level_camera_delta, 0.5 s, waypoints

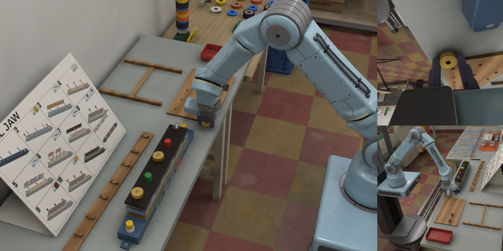R 66 987 1139, 7 97 22, -95 0 33, 28. Base. Camera 1003, 0 66 75, 100 0 0

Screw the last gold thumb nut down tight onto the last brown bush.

R498484498500500500490 B500500500
